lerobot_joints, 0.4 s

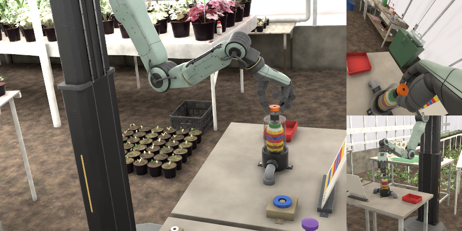R joints 14 21 99 24 -92 -37, 657 -42 230, 0 -1 -100, 87 50 0, 29, tips 20 31 148, 31 79 150, 8 78 149, -13 51 67. Torso joints 812. Base. Camera 973 -1482 815, -41 83 -37, 91 40 -9
{"j1.pos": 13.9, "j2.pos": 21.0, "j3.pos": 99.4, "j4.pos": 24.3, "j5.pos": -91.7, "j6.pos": -36.8, "grip.pos": 25, "thumb_x.pos": 19.9, "thumb_y.pos": 30.7, "thumb_z.pos": 148.0, "index_x.pos": 30.7, "index_y.pos": 79.3, "index_z.pos": 150.2, "middle_x.pos": 7.6, "middle_y.pos": 78.0, "middle_z.pos": 149.2, "ring_x.pos": -13.4, "ring_y.pos": 51.2, "ring_z.pos": 67.1, "t1.pos": 811.7, "forward.pos": 0.0, "left.pos": 0.0, "turn_left.pos": 0.0}

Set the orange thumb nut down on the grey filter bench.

{"j1.pos": 15.9, "j2.pos": 25.1, "j3.pos": 94.6, "j4.pos": 32.1, "j5.pos": -97.8, "j6.pos": -49.5, "grip.pos": 12, "thumb_x.pos": 21.0, "thumb_y.pos": 52.9, "thumb_z.pos": 141.9, "index_x.pos": 28.7, "index_y.pos": 66.1, "index_z.pos": 146.1, "middle_x.pos": 7.3, "middle_y.pos": 68.8, "middle_z.pos": 146.1, "ring_x.pos": -13.4, "ring_y.pos": 51.3, "ring_z.pos": 66.8, "t1.pos": 811.7, "forward.pos": 0.1, "left.pos": 0.0, "turn_left.pos": 0.0}
